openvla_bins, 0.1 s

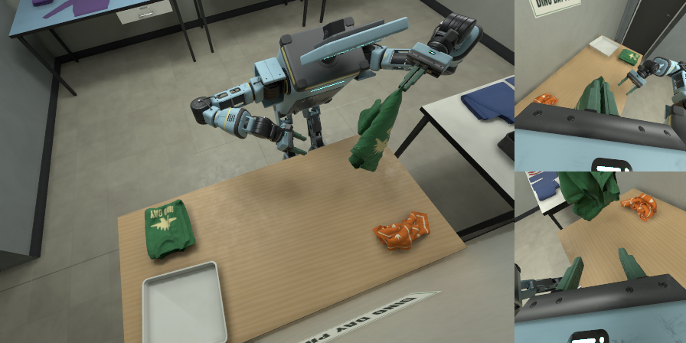R 200 -112 1025, 88 30 38, -9 87 -48, 64. L 464 -270 744, -63 76 17, -66 -64 41, 5. Base. Camera 1131, -7 -49 -87

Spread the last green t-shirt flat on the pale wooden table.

127 127 127 127 132 127 159 127 123 118 125 125 130 15 128 128 128
